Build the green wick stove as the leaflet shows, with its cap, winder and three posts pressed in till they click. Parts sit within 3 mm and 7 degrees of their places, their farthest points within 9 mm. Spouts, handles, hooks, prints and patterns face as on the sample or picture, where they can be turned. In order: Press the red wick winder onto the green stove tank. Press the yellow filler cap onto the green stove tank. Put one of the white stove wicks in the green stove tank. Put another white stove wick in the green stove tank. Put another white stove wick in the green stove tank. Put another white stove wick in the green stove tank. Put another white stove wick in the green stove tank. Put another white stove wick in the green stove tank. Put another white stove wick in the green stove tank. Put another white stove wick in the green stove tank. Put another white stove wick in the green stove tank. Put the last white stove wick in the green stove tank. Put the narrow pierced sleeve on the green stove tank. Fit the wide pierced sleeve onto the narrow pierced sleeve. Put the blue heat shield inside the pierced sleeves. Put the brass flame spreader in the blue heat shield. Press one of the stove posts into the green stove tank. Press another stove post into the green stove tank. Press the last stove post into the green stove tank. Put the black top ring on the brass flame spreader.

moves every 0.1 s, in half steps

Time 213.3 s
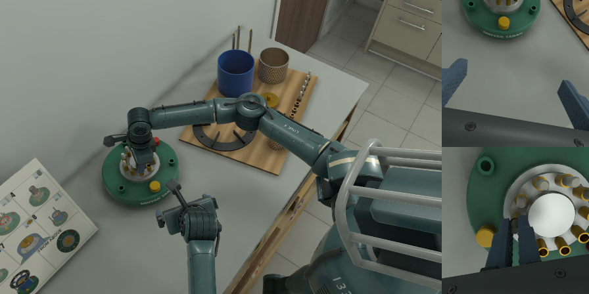C554 R442756410486599495460499592008e524702421 L479719359476576561593500537110e502687252

R500506500499500499510
R500504500
R500500500
R500492500
R500480500
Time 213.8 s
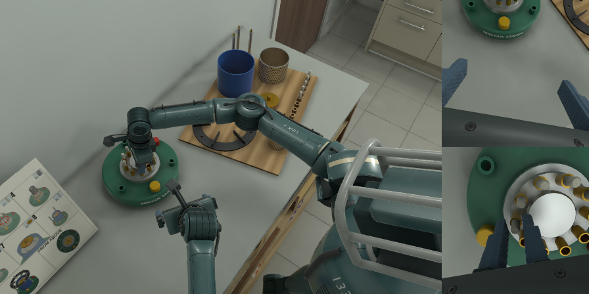C554 R442756410487599495460500592018e524702421 L479719359476576561593500537110e502687252

R501468501
R509458506
R521456513500500500503
R547466532
R574484550
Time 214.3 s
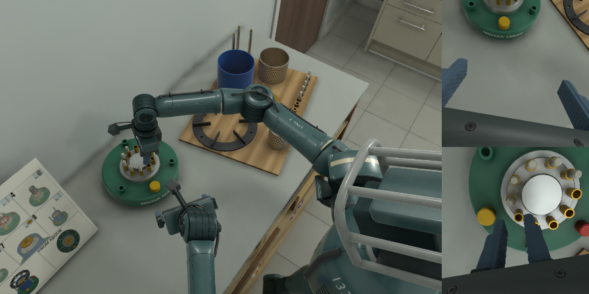C554 R449746414487599495460499592021e529698426 L479719358476576561593500537110e502687252

R590500563
R592506563e591502567
R594510562
R595510563
R595512566
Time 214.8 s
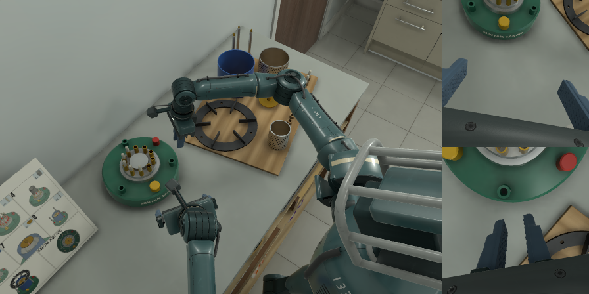C554 R474748431487599495460499592021e553700443 L479719359476576561593500537110e502687252

R594510564
R594510564
R594510564
R594512564
R595512563
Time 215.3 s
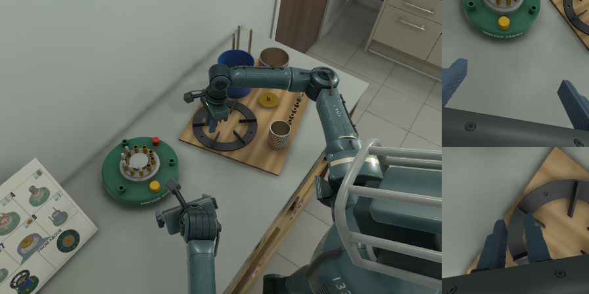C554 R498751448487599495460499592021e578703450 L479719359476576561593500537110e502687252

R594510562
R592510563
R594510564500500500500e582514488
R594510564e576518485
R594510564
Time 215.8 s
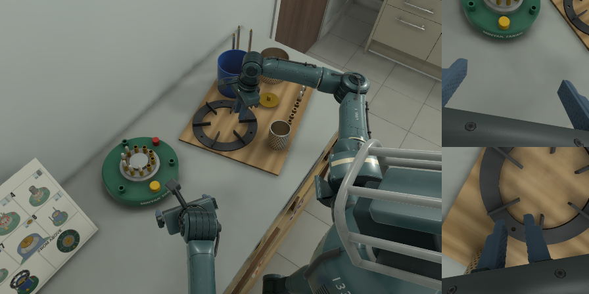C554 R523754465487599495460500591021e601707449 L479719359476576561593500537110e502687252

R592512566
R594512564
R594510564
R594510564e544510481
R594510564e537514483
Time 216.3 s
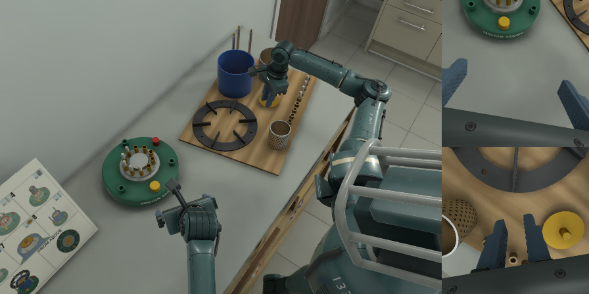C554 R548756482487599494460500591021e616709444 L479719359476576561593500537110e502687252

R592512566e534506483
R594512564e528500486
R594510564e520504489
R592512563e510500496
R585520562e503502497
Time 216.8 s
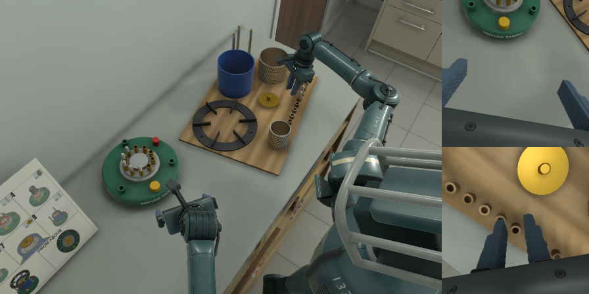C554 R573760499487599494460500591021e622710440 L479719359476576561593500537110e502687252

R580526556
R554528539
R530526521
R509516508
hold
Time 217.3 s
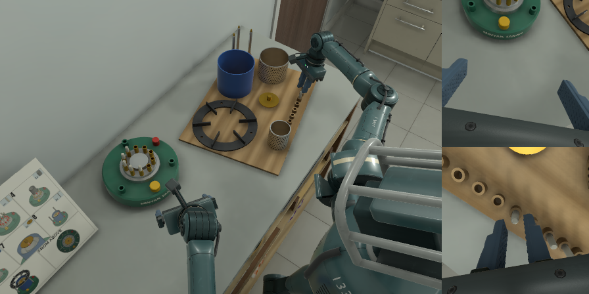C554 R583766506487599494460500591021e621711441 L479719359476576561593500537110e502687252

hold
hold
hold
R500516497501500501500
R499530496
R499534496
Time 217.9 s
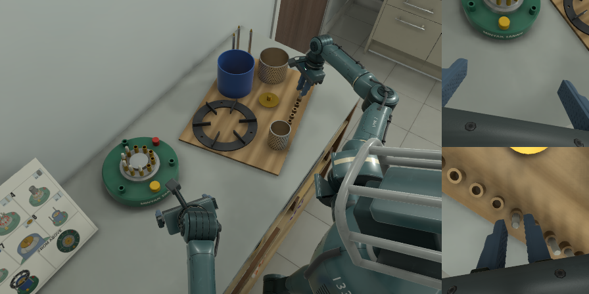C554 R583769505487599495459499591021e622712440 L479719359476576561593500537110e502687252

R499528499500500500479
R500518500
hold
hold
R500496500
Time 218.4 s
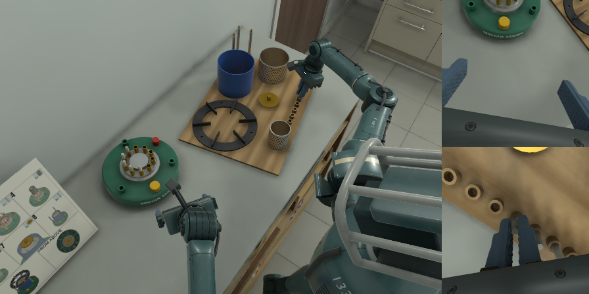C554 R583772505487599495459499591008e622713440 L479719359476576561593500537110e502687252

R500484500
R499470499
R487458490
R470452479
R443458461
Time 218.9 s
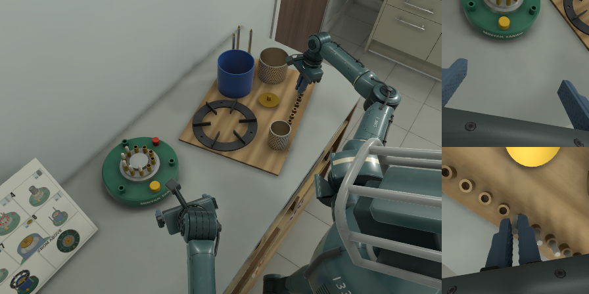C554 R578763502487599495460499592008e623711440 L479719359476576561593500537110e502687252

R419468445
R408476437
R405480434
R405482434e475504514
R405482434
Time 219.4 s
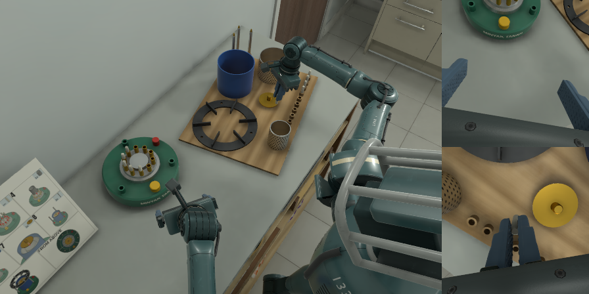C554 R554757486487599496460499591008e621709441 L479719359476576561593500537110e502687252

R403482436
R406484436
R406484436499500499500
R406484436
R405482437
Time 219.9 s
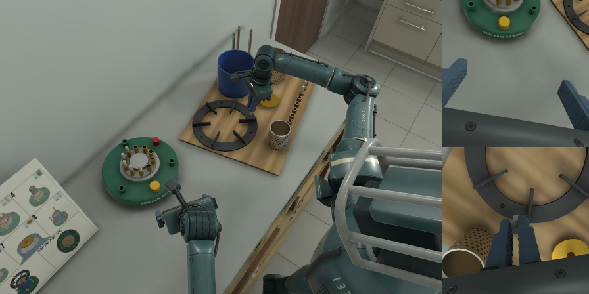C554 R529753469488599495460499592008e608707447 L479719359476576561593500537110e502687252

R405482434
R406484436
R406484436
R405482437499500501500
R403482436
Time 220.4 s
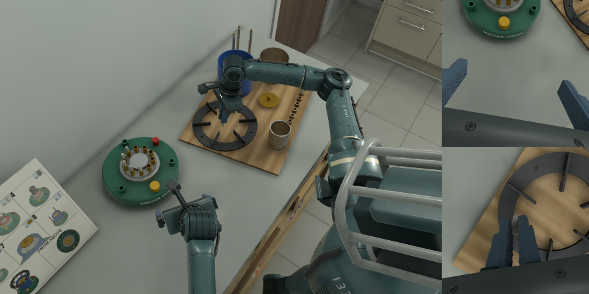C554 R504748452487599495460500592008e588704450 L479719359476576561593500537110e502687252

R406484436
R406484436
R405482437e405480482
R405482437
R405480437
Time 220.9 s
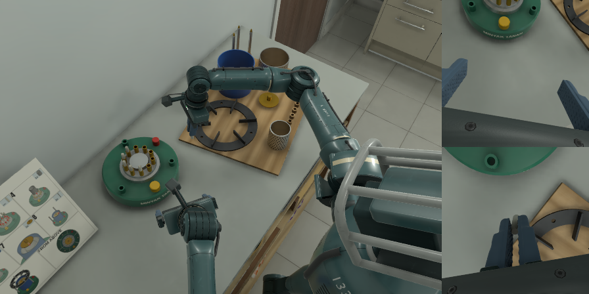C554 R479744435487599495460500592008e563700447 L479719359476576561593500537110e502687252

R406484436
R405484434
R406486436
R409492438
R415500444e422486437
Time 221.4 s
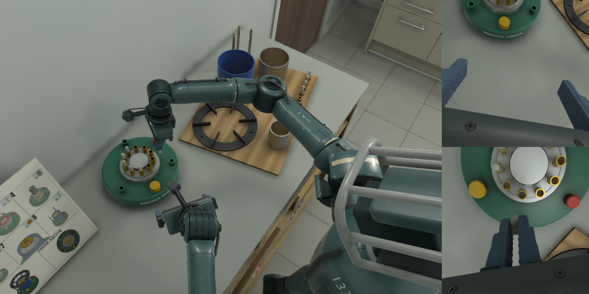C554 R455741418487599495460500591008e537697434 L479719359476576561593500537110e502687252

R439510459
R467516479
R489514494
R496506499
hold
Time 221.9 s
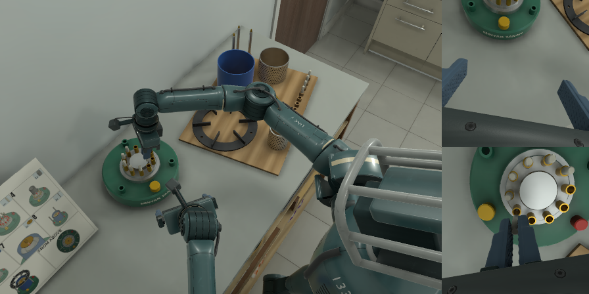C554 R448743414487599495460499592008e529697427 L479719359476576561593500537110e502687252

hold
R501516501
R500532500
R500538500500500497500
R500532500
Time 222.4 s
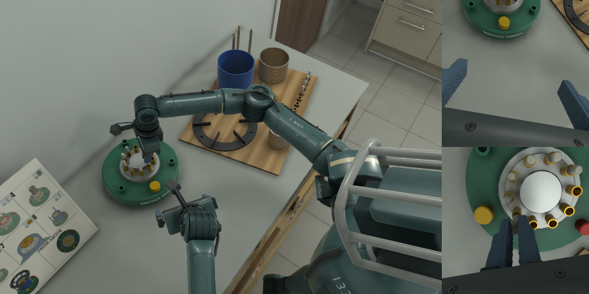C554 R448749414488599495460500591008e529699427 L479719359476576561593500537110e502687252

R500532500500500500500
R500532500
R500534500
R500532500
R500522500
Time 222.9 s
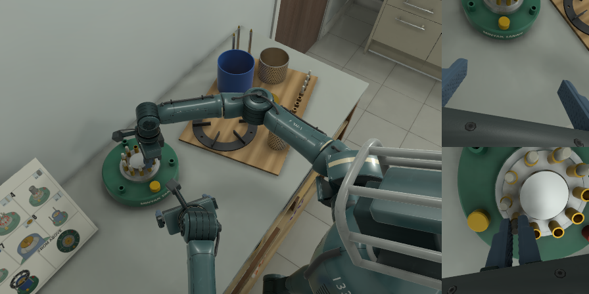C554 R448756414487599495460500591008e529702427 L479719359476576561593500537110e502687252

hold
hold
R500504500500500500510
hold
R500502500
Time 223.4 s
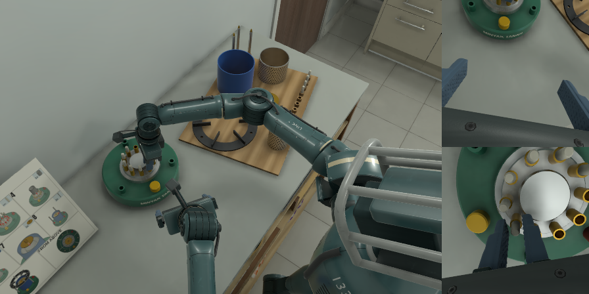C554 R448757414487599495460499591018e530703427 L479719359476576561593500537110e502687252

R500494500
R500480500
R501468501
R509458506
R520454514500500500503
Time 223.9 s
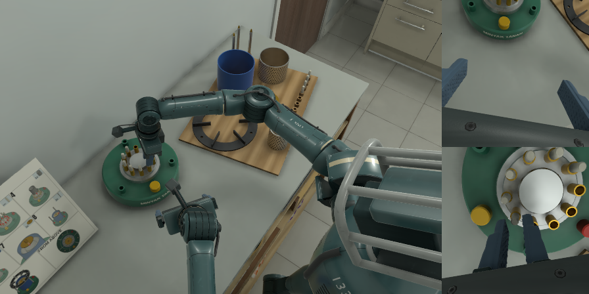C554 R449750415487599495460499591019e530701428 L479719359476576561593500537110e502687252

R547466532500504500500
R573484552499508499500e571490556
R588498564499512499500
R592506566499512499500
R592510566501510499500
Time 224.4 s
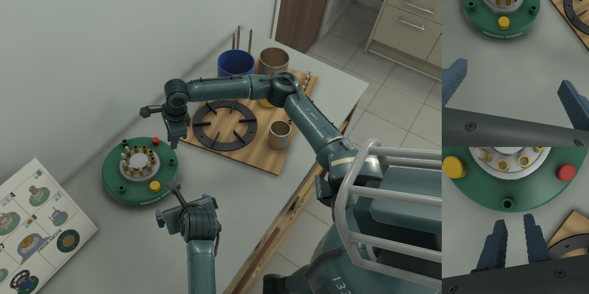C554 R469747429487599496467500595021e548699441 L479719359476576561593500537110e502687252

R592512566501510499500
R592510566500510500500
R592510566499510499500
R592510566499510499500
R592512566500510500500
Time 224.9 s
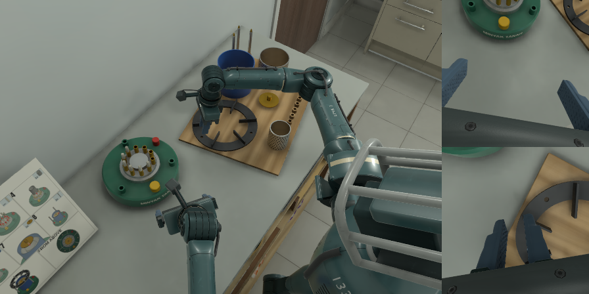C554 R493750446486599497476500597021e573703449 L479719359476576561593500537110e502687252

R592512566500510500500
R591510567500510500500
R591510567500510500500
R591510564500510500500e578512490
R591510564500510497500e573514485
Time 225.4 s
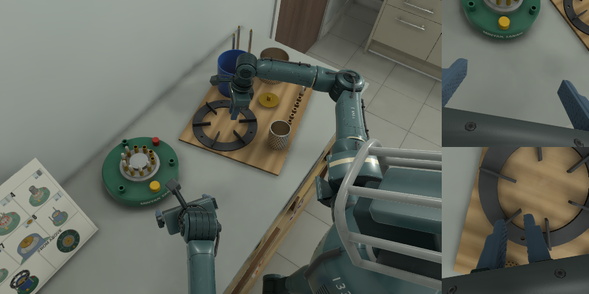C554 R518753464486599498485500599021e597705449 L479719359476576561593500537110e502687252

R592510566500510497500e566516484
R591510567500510500500
R592512566500510500500
R592510566500510500500
R591510567500510500500
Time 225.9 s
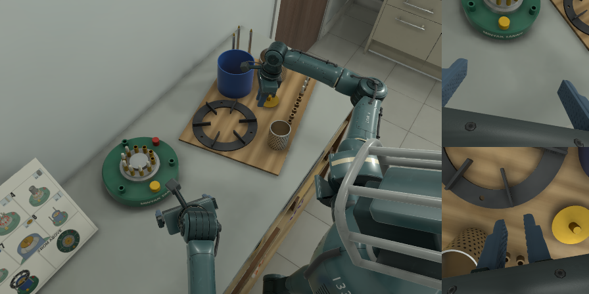C554 R542755481486599499494500600021e613708445 L479719359476576561593500537110e502687252

R591510567500510500500
R591510567501510499500
R591510567501510499500e525510486
R591510567501510501500
R592512566501510501500
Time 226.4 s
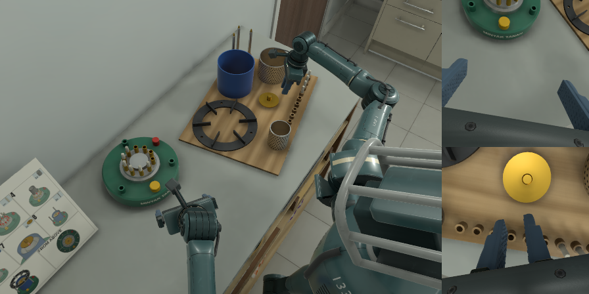C554 R566758499485599500503500600021e621709441 L479719359476576561593500537110e502687252

R592514566501510499500
R587518563501512499500
R577524556501510499500
R553528541
R528526522500502500500
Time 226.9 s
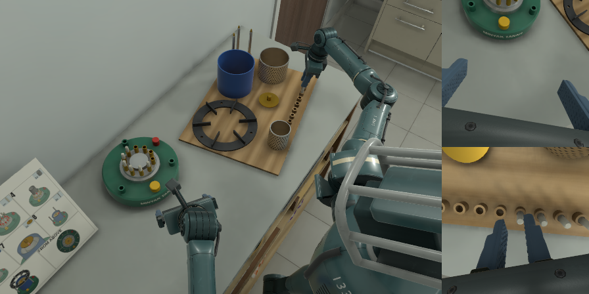C554 R585764512486599501510500599021e621710441 L479719359476576561593500537110e502687252

R509516508
hold
hold
hold
hold
hold
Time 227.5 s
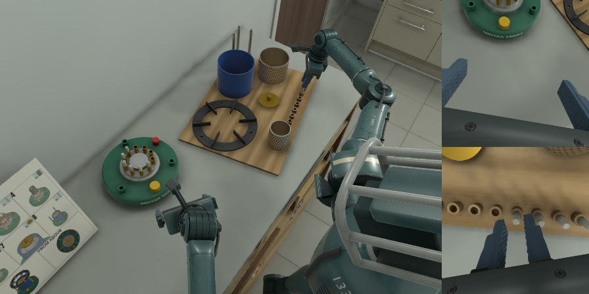C554 R586765513486599501511500599021e620710442 L479719359476576561593500537110e502687252

R500516500501500499500
R500532500
R500536500
R500530500500500500479
R500518500
